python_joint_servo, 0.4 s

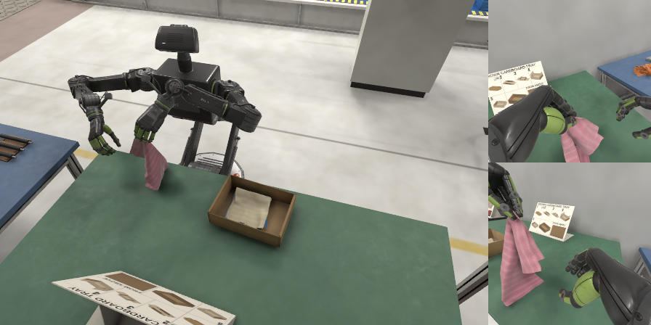R joints 91 64 -74 119 81 -46 60, 489 -125 145, 10 61 -79, 96 16 25, 37, tips 15 20 124, 21 72 126, 4 73 125, -12 74 122, -27 76 109. L joints 106 36 -66 105 74 -78 78, 504 35 261, 17 -47 -87, -98 2 -20, 0, tips 13 -40 125, 20 -52 126, 4 -51 126, -12 -47 122, -28 -49 109. Torso joints 241. Base. Camera 1189 666 1014, -65 -22 -73, -30 95 -2
right.servo_j([1.589, 1.110, -1.289, 2.070, 1.405, -0.796, 1.050])
right.gripper.move(0.037)
right.move_thumb(0.015, 0.020, 0.124)
right.move_index(0.021, 0.072, 0.126)
right.move_middle(0.004, 0.073, 0.125)
right.move_ring(-0.012, 0.074, 0.122)
right.move_little(-0.027, 0.076, 0.109)
left.servo_j([1.854, 0.620, -1.159, 1.824, 1.286, -1.357, 1.355])
left.gripper.move(0.000)
left.move_thumb(0.013, -0.040, 0.125)
left.move_index(0.020, -0.052, 0.126)
left.move_middle(0.004, -0.051, 0.126)
left.move_ring(-0.012, -0.047, 0.122)
left.move_little(-0.028, -0.049, 0.109)
torso.move(0.241)
base.move(0.000, 0.000, 0.000)

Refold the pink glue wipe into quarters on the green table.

right.servo_j([1.507, 1.090, -1.265, 1.976, 1.625, -0.702, 0.944])
right.gripper.move(0.023)
right.move_thumb(0.016, 0.033, 0.123)
right.move_index(0.021, 0.063, 0.125)
right.move_middle(0.004, 0.069, 0.125)
right.move_ring(-0.012, 0.069, 0.122)
right.move_little(-0.027, 0.070, 0.109)
left.move_thumb(0.016, -0.058, 0.118)
left.move_index(0.020, -0.040, 0.121)
left.move_middle(0.004, -0.046, 0.123)
